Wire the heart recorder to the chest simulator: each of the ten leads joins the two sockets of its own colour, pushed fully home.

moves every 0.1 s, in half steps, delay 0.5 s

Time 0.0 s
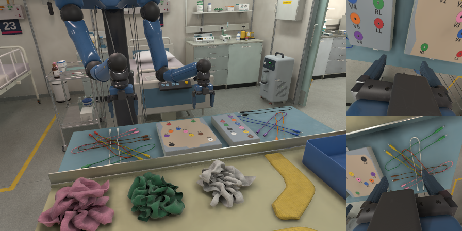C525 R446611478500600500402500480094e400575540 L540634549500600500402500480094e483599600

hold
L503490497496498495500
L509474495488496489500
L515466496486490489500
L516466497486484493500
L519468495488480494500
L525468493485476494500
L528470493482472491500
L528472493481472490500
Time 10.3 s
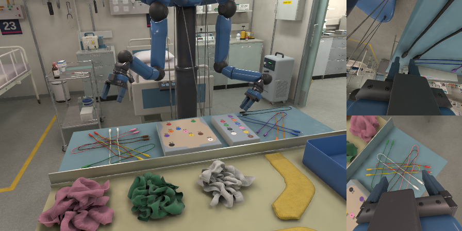C525 R420609518470580448413500550094e473600610 L607655583439575474540500408027e581601648

L500500500500500500473
hold
hold
hold
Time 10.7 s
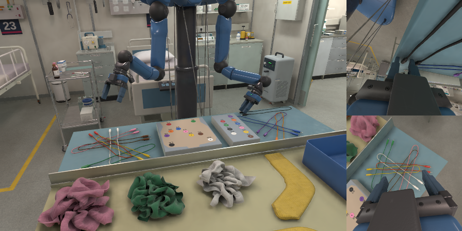C525 R420608518470580448413500550094e473600610 L606660583440576475539500408027e581601648

hold
hold
hold
hold
L500484500503502497500
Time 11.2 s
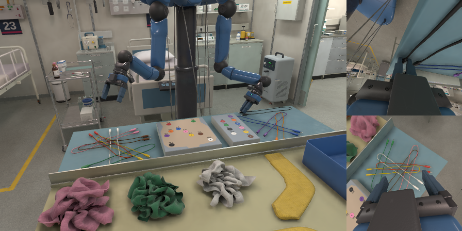C525 R420608518470580448413500550094e473600610 L606660583440576475539500408013e581601648

L499466498505504496500
L495452494508506491500
L494444489511510486500
L490444482508510478500
L490446475503506472500
L486450470500506469500
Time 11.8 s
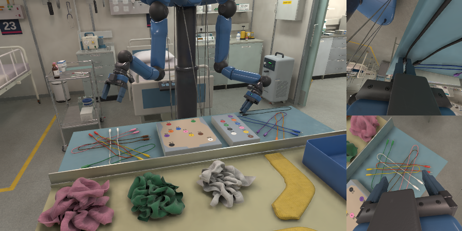C525 R420608518470580448413500550094e473600610 L606658583441577476538500408010e581601648

L484454464496508467500
L481458458493510469500
L479460455492512471500
L478464451492512471500
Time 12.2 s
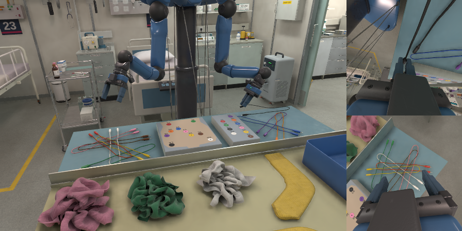C525 R420608518470580448413500550094e473600610 L605647581449585484532502405010e581601649

L477468449493514469500
L474472449493516469500
L474474449496518470500
L473476447498518468500
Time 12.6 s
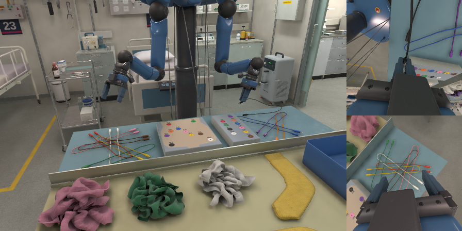C525 R420608518470580448413500550094e473600610 L601636573471595485526493404010e583601650

L473480447499518470500
L473484447502518470500
L473486447504518471500
L473490447507516471500
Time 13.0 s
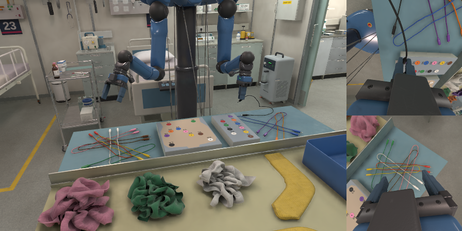C525 R420608518470580448413500550094e473600610 L596629562492598482513483402010e585601645

L473492447509516470500
L471494446512514470500
L470496447513512471500
L470502447513510471500
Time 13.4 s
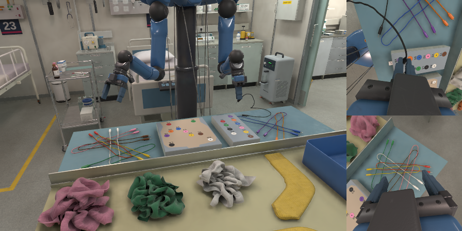C525 R420608518470580448413500550094e473600610 L591625551511598481497481402010e585600634

L470506447511510473500
L471510446505512475500
L471516446498514476500
L473526447491518476500
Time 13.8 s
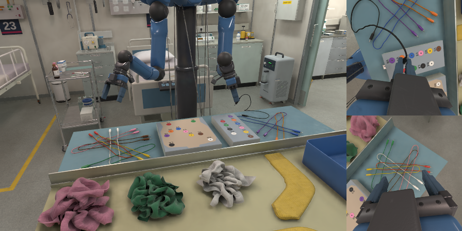C525 R420608518470580448413500550094e473600610 L584623538534593485480492402010e580597619

L475534451485522479500
L480542460481522480500
L486548467482522481500
L492546481486518486500
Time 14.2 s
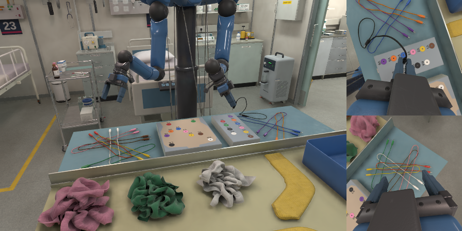C525 R420609518470580448413500550094e473600610 L577624526552585489471505404010e572591606

L498538491490514490500
L500522497
L500506500497502500500
hold
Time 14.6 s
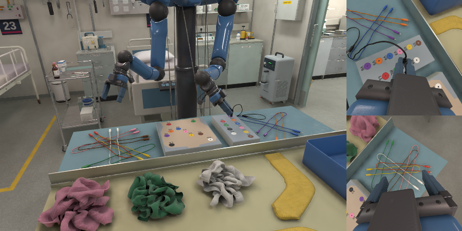C525 R420609518470580448413500550094e473600610 L572630516563574476460504408010e567589603

hold
hold
L501508502
L501516502
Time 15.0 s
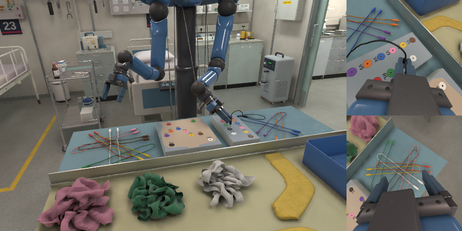C525 R420608518470580448413500550094e473600610 L570639512566565462449500414010e566590605

L500516500
L500514500
L500514500
L500514500
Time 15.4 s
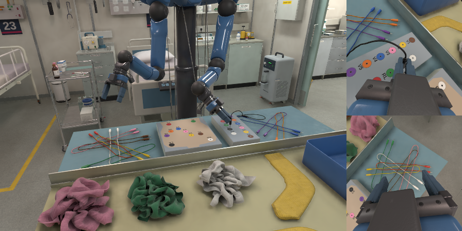C525 R420608518470580448413500550094e473600610 L570640512566565461449499414010e567590606

hold
hold
L501504502503500500500
hold
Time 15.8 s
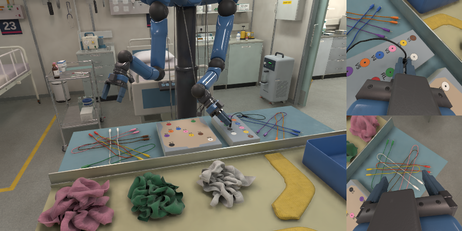C525 R420608518470580448413500550094e473600610 L570643512566564461449500414010e566590605

L500506503
L500512503501500502500
L501516504503500503500
L501518504
L501522504505500503500
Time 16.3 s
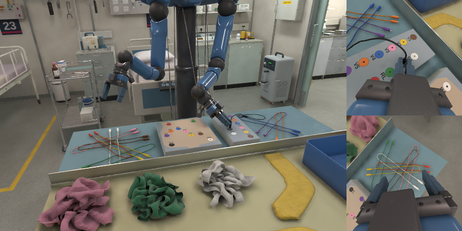C525 R420608518470580448413500550094e473600610 L570644512566564461450500414010e566589605

L501522504
L502518506
L502518506
L502518506505500503500
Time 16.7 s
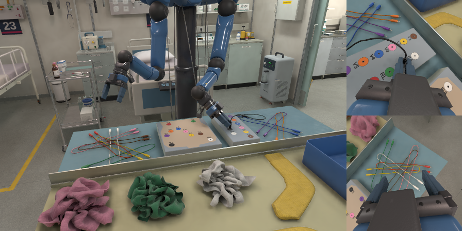C525 R420608518470580448413500550094e473600610 L570645512566564461450500414010e566589604

hold
hold
L502522506
L504526507507500505500
hold
